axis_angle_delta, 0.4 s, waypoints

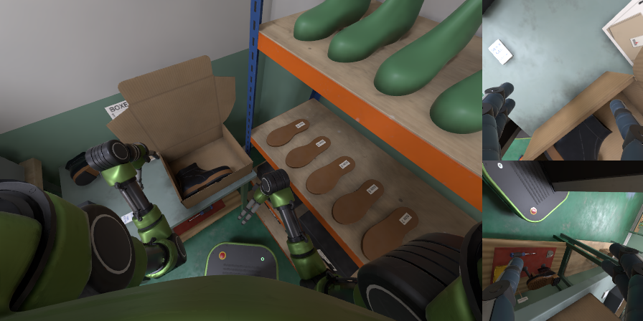R 307 -8 826, -44 48 -76, -72 32 62, 110, tips 0 -64 151, 12 69 147, -12 59 147. L 403 409 953, 0 14 -99, 98 -18 -3, 126, tips 0 73 145, 12 -71 146, -12 -71 147. Base. Camera 100 6 1581, 52 4 -85, 7 -100 0

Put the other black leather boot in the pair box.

right position: 0.0 0.0 0.0; gripper: 11.1; thumb: 0.0 -0.1 0.0; index: 0.0 0.0 0.0; middle: 0.0 0.0 0.0
left position: -3.4 10.8 0.8; rotation: -0.25 0.21 0.94 15.4; thumb: 0.0 0.0 0.0; index: 0.0 0.0 0.0; middle: 0.0 0.0 0.0
base: 0.0 0.0 0.0
